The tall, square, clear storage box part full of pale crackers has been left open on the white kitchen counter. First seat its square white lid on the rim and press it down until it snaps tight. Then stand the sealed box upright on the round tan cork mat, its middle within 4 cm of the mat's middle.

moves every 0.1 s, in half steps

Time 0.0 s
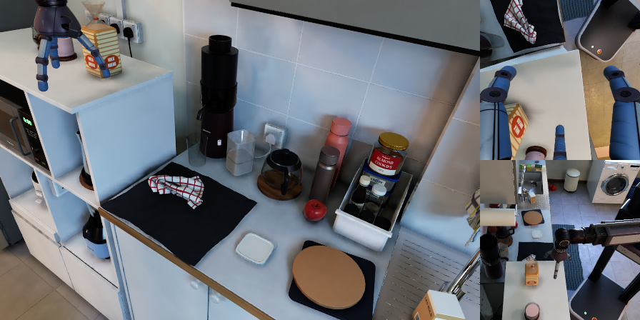C535 R403574436500600500403500474142t500418647i571541647m429541647e392512413

hold
R511500495500502500500t500506500i495497500m505497500
R532500487500506500500t500512500i490494500m510494500
R561500474500512500500t500511500i490494500m510494500
R593500461500518500500t500509499i491495499m509495499
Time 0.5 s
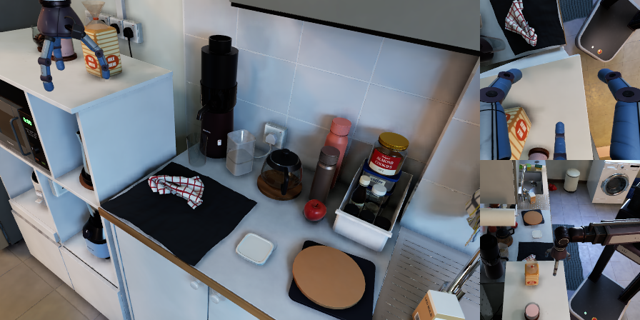C535 R407574434500600500403500477126t500429647i562536647m438536647e395512412

R617500450500522500500t500506500i491495500m509495500
R632500444500526500500t500505500i497498500m504498500
R639500440500526500500t500506500i496498500m504498500
R641500439499528498500t500500501i498499500m502499500
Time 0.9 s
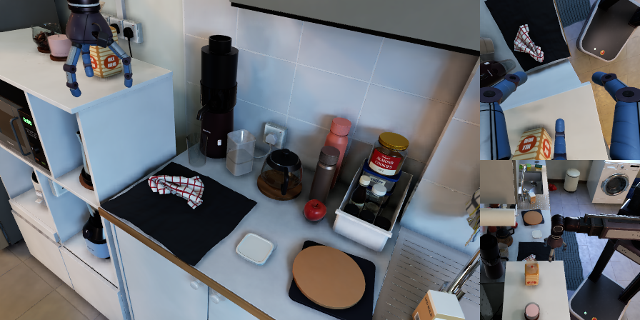C535 R426574426499600500401499489111t500436647i555532647m445532647e411512406

R643500439499528498500t500505501i486492500m514492500
R643500439499528498500t500499500i498499500m502499500
R643500439499528498500t500503499
R643500439499528498500
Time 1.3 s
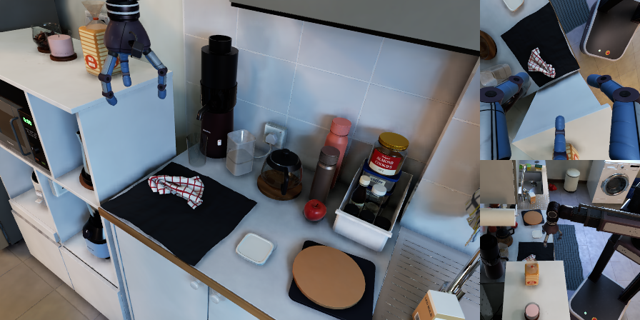C535 R449574416500600500400500505102t500438647i550529647m451529647e430512399

R643500439498528499500
R643500439498528501500t500501500
R643500439498526501500
R643500439500526500500
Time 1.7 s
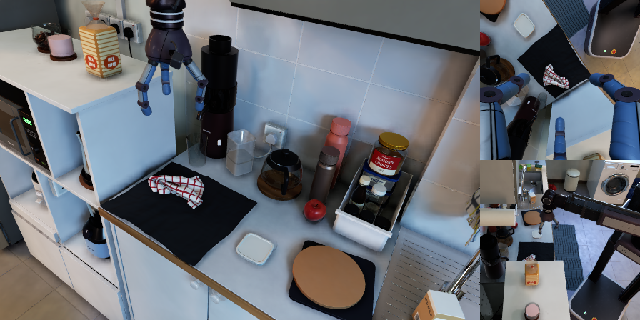C535 R471574407499600500402499520104t500440647i552530647m449530647e451512393

R641500439499526498500
R641500439499528498500
R641500439499528498500
R643500439499528498500
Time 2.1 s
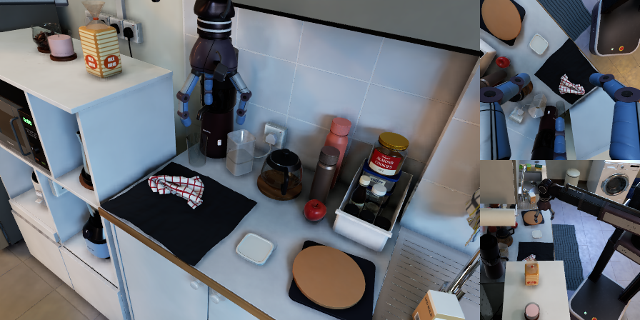C535 R493574397500600500406500534104t500440647i552530647m448530647e471512386

R637500440500526500500
R628500445500526500500
R607500453500522500500
R583500464499516498500
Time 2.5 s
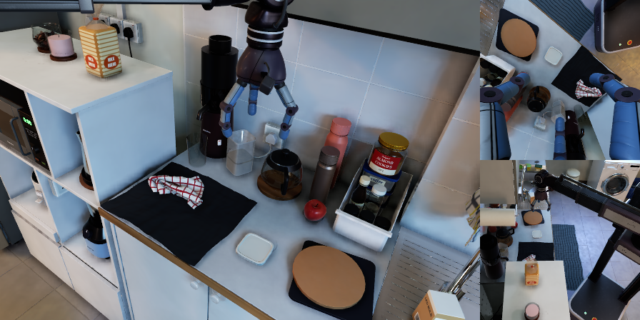C535 R514574388499600500412499547104t500440647i552530647m448530647e491512379

R556500476499510498500
hold
hold
hold
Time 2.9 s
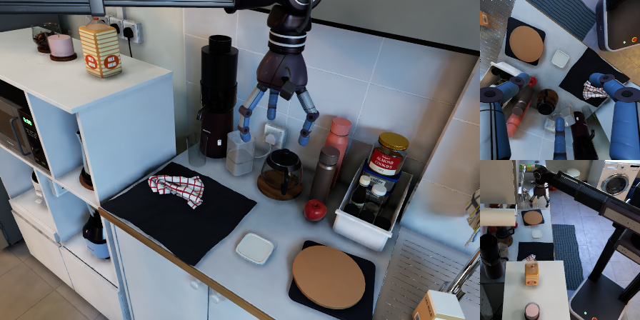C535 R521574385500600500414500551104t500440647i552530647m448530647e497512376

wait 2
R500504500
R500512500e500512500
R500524500e502524499
R500536500e500536500
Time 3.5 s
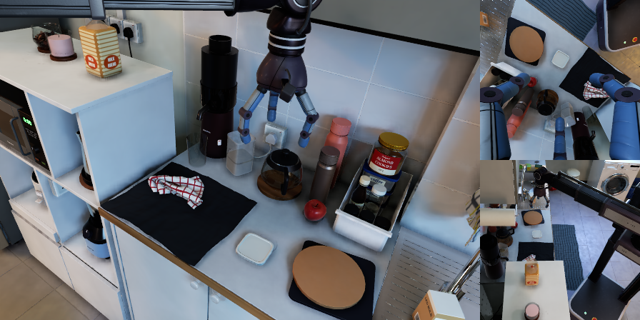C535 R521575385500600500414500551104t500440647i552530647m448530647e497514376

R500546500e500546500
R500556500e500552500
R500566500e500558500
R500574500e500560500
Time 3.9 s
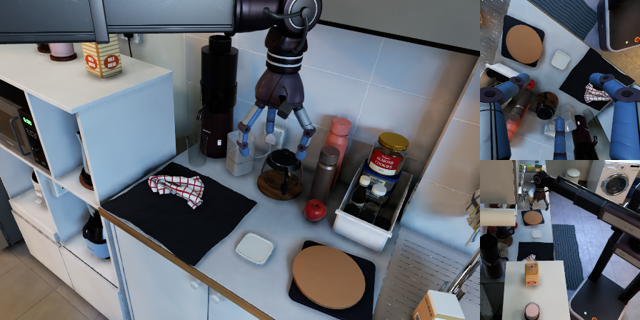C535 R521583385500600500414500551104t500440647i552530647m448530647e497521376

R500574500e500562500
R500574500e500562500
R500574500e500562500
R500576500e500562500
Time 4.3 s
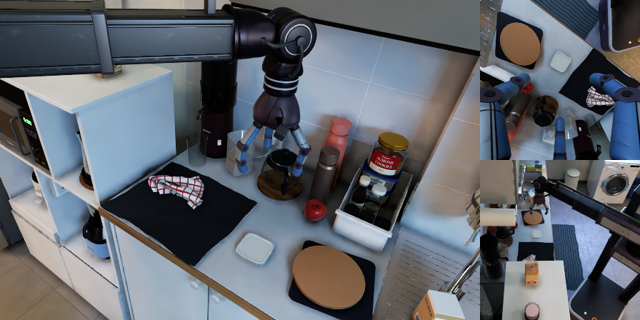C535 R521593385500600500414500551104t500440647i552530647m448530647e497531376

R500576500e500562500
R500574500e500562500
R500574500e500562500
R500576500e500562500
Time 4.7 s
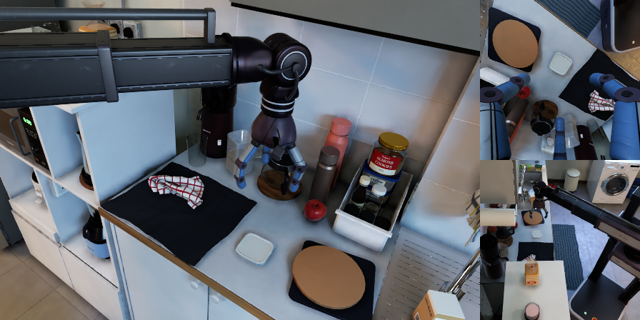C535 R521603385500600500414500551104t500440647i552530647m448530647e497541376

R500576500e500562500
R498576501e500562500
R498576501e500562500
R500574500e500562500
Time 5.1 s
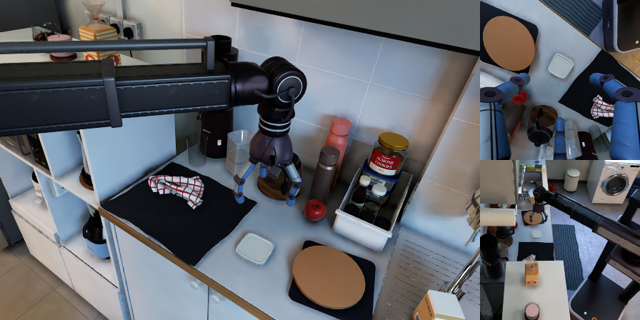C535 R521613385500600500414500551104t500440647i552530647m448530647e497551376

R500574500e501562502
R500576500e502562501
R500574500e500562500
R500574500e500562500
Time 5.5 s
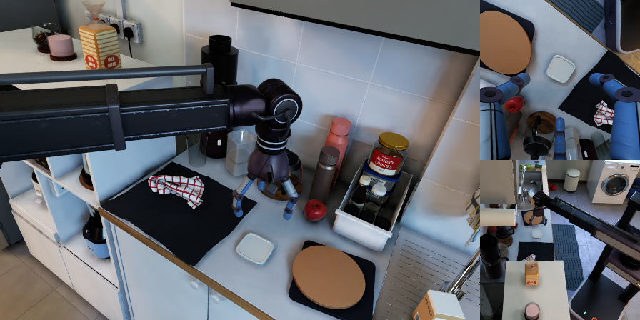C535 R521623385500600500414500551104t500440647i552530647m448530647e497561376

R500574500e501562502
R500576500e500562500
R500574500e500562500
R500574500e500562500
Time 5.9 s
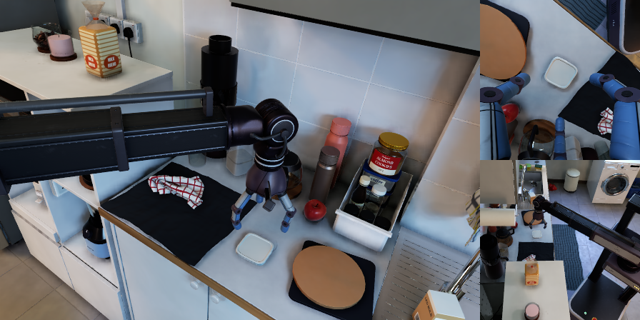C535 R521633385500600500414500551104t500440647i552530647m448530647e497571376

R500572500e500562500
R500568500e500562500
R500560500e501560502
R500548500e501550502
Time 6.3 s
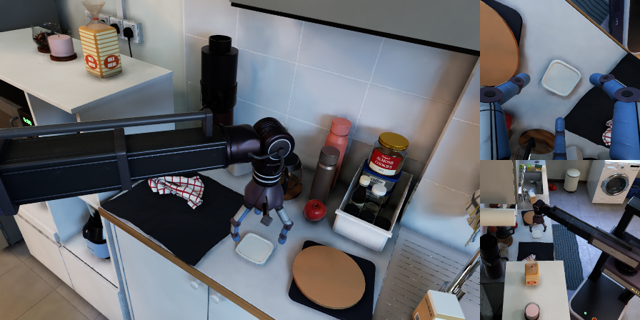C535 R521643385500600500414500551104t500440647i552530647m448530647e497581376

R500534500e501534502
hold
hold
hold
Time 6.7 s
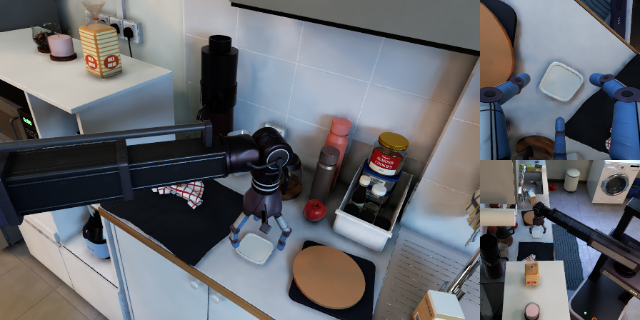C535 R521647385500600500414500551104t500440647i552530647m448530647e497586376

hold
R497500503t500501500i499500500m501500500
R495500505t500506500i494496500m506496500
R493500506t500502500i499499500m501499500
R493500506t500505500i494497500m506496500
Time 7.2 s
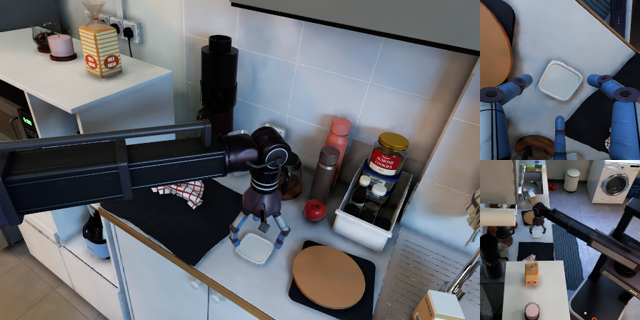C535 R521647385500600500414500551097t500443647i549528647m451528647e497586377

Rt500499500i501501500m498501500
R497500503
hold
Ri502501500
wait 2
R500506500
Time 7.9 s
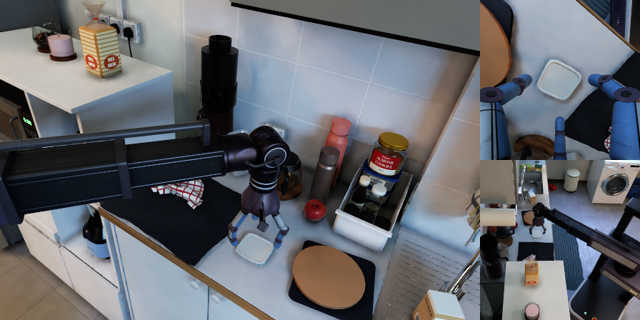C535 R520647386500600500414500551099t500443647i550529647m450529647e496586377

R500518500e501518502
R500536500e501536502
R500552500e501550502
R500558500e501558502
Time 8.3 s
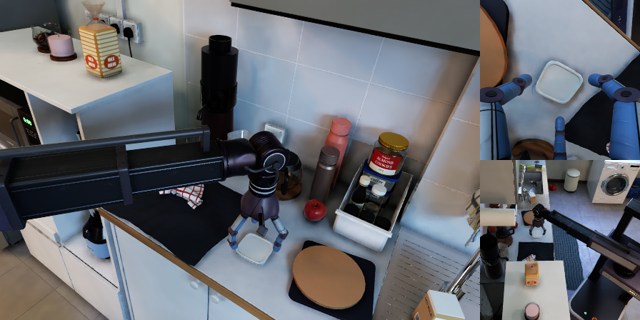C535 R520651386500600500414500551099t500443647i550529647m450529647e496590377

R500550500e501550502
R500532500
hold
hold
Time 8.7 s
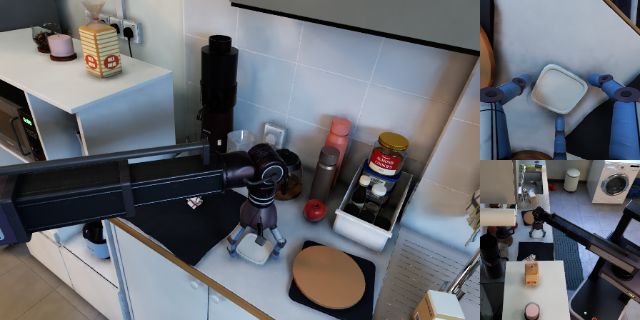C535 R520658386500600500414500551099t500443647i550529647m450529647e496596377

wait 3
R500502500
R500506500
R500508500
R500510500
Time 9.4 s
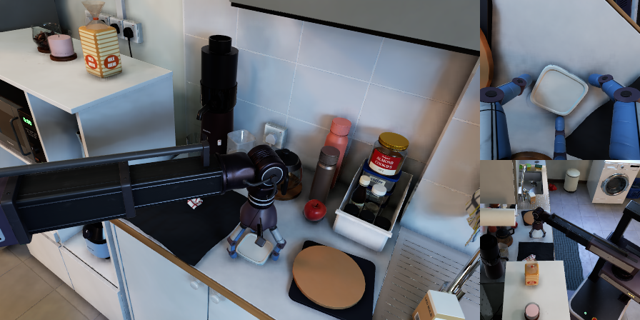C535 R520659386500600500414500551099t500443647i550529647m450529647e496597377

R500510500
R500500500e500500500
hold
Rm501501501
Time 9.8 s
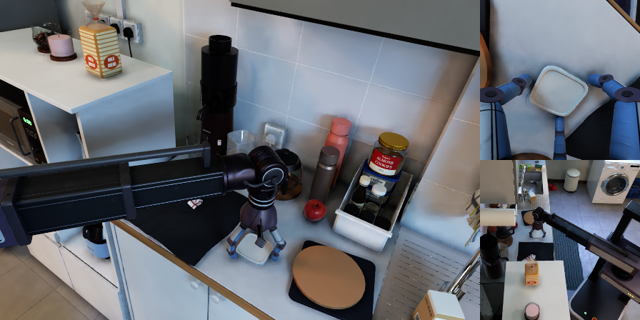C535 R520659386499600500414499551099t500443647i550529646m450529646e497597377

hold
hold
Rt500503500i498498500m503499500
Rt500505500i496497500m504498500
hold
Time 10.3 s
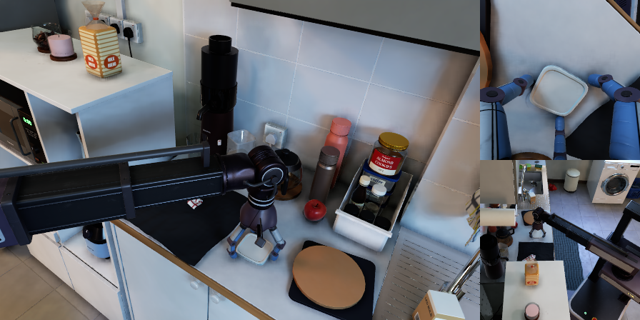C535 R520659386500600500414500551095t500446647i549528646m451528647e497597377

Ri495497500m504498500
Ri495498500m504498500
Rt500501500i495498500m504498500
Rt500502500i495497500m504497500
Rt500503500i495497500m504497500
Rt500504500i499500500m501500500
Rt500502500i496498500m504498500
Rt500503500i495497500m505497500
Rt500502500
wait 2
R500496500m505498500
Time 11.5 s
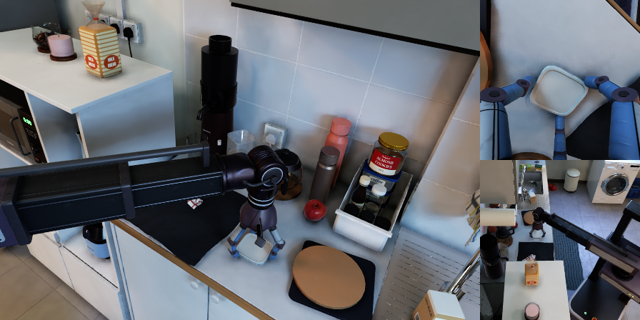C535 R520659386500600500414500551087t500449647i544526646m455526647e496597377

R500488500e500488500
R500474500e500474500
R500458500e500460500
R500444500e500448500
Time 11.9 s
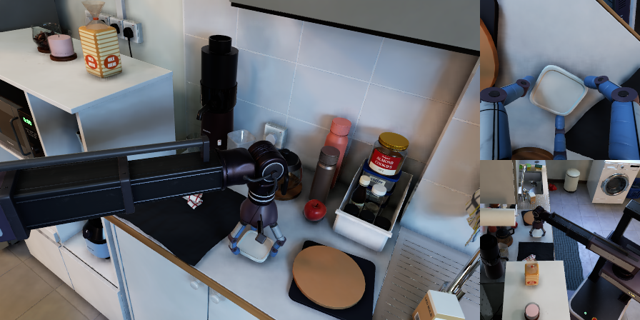C535 R520655386500600500414500551087t500449647i544525646m455526647e496594377

R500430500e500442500
R500424500e500438500
R500424500e500438500
R500426500e500438500
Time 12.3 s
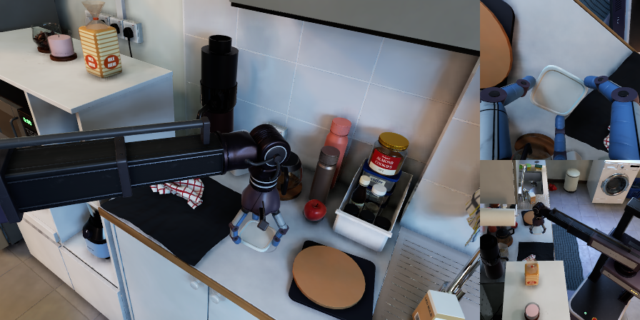C535 R520645386500600500414500551087t500449647i544525646m455526647e496585377

R500424500e500438500
R500426500e500438500
R500424500e500438500
R500424500e500438500
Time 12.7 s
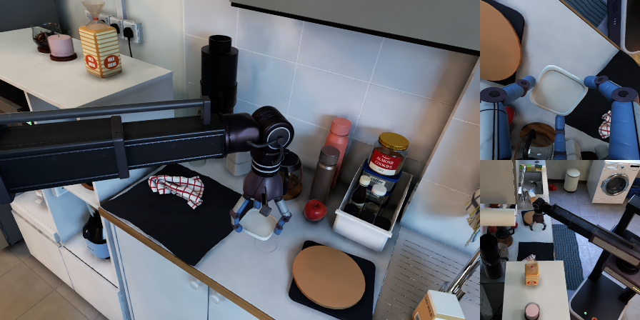C535 R520635386500600500414500551087t500449647i544525646m455526647e496575377

R500424500e500438500
R500424500e500438500
R500426500e500438500
R500428500e500438500
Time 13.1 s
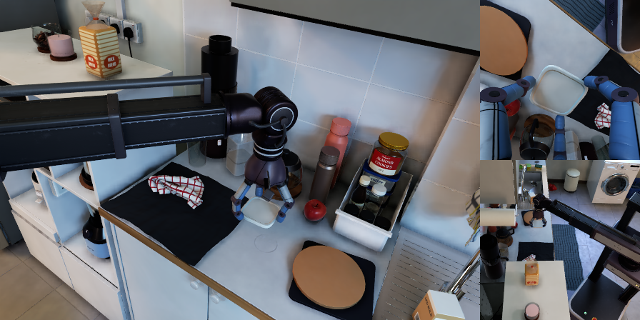C535 R520625386500600500414500551087t500449647i544525646m455526647e496565377

R500434500e500438500
R500448500e500448500
R500466500e500466500
Ri495499500
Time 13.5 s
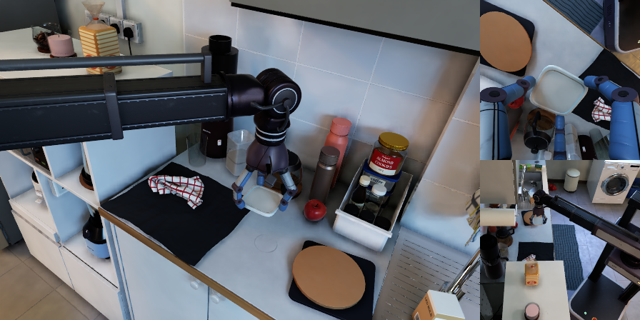C535 R520617386500600500414500551087t500449647i544525646m455526647e496556377

hold
hold
R495500520500504500500
R490500544500508500500
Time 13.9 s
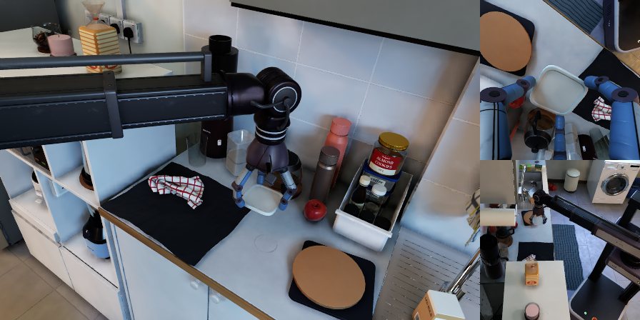C535 R520617387500600500414500552087t500449647i544526646m455526647e496555377

R483500578500512500500
R478500604500516500500
R477500623500520500500
R474500636500522500500
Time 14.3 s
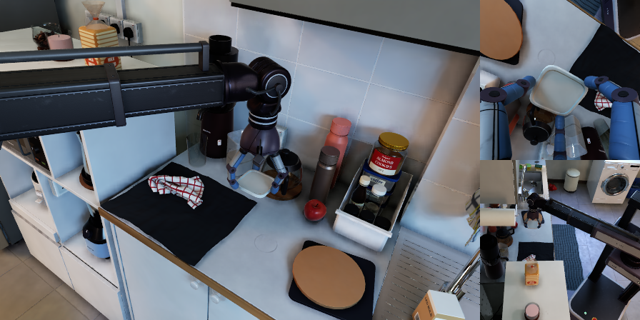C535 R517617403500600500419500559087t500449647i544526646m455526647e494555390

R476500642500524500500
R476500644500524500500
R479500645502524499500
R479500645502524501500
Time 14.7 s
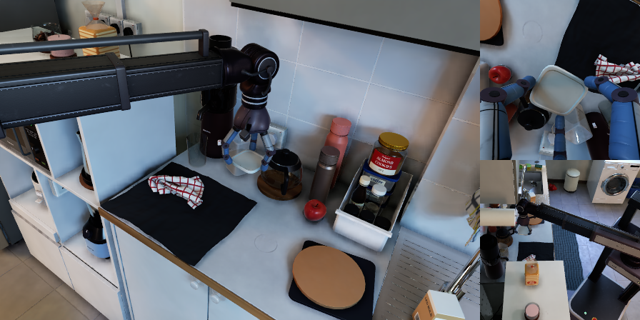C535 R513617425500600500428501569087t500449647i544526646m455526647e492555410

R481500647502524501500
R483500646501524502500
R488500647500524500500
R489500644500522500500
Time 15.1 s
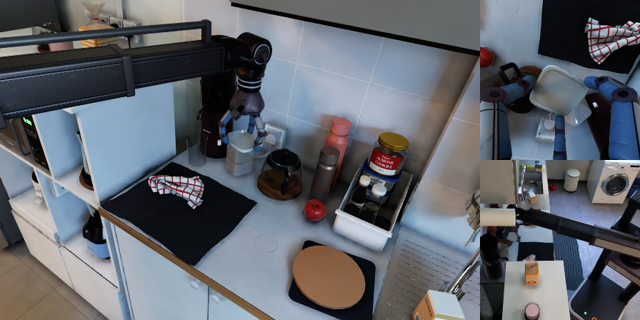C535 R511617448500600500437500578087t500449647i544526646m455526647e491555431

R491500638500522500500
R492500625500520500500
R495500601500516500500
R497500576502512499500
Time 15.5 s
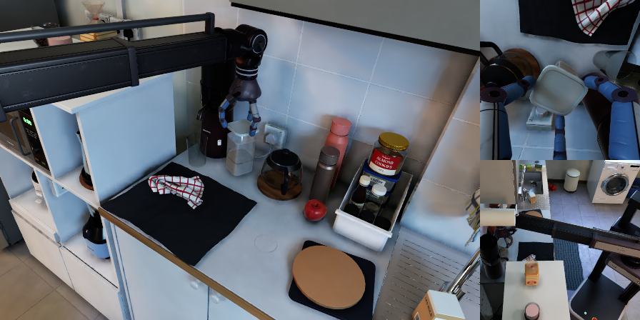C535 R510617468500600499446501584087t500449647i544526646m455526647e491555450

R498500544
Ri496497500
R500500508
hold
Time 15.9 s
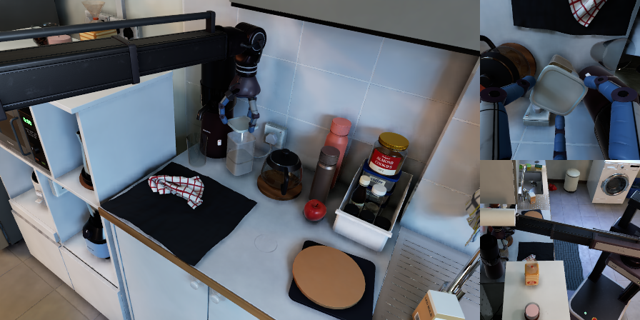C535 R510617472500600500448500585087t500449647i544525647m455526647e491555455

hold
hold
R499504498
R499518498e500518500
R499536498e500536500
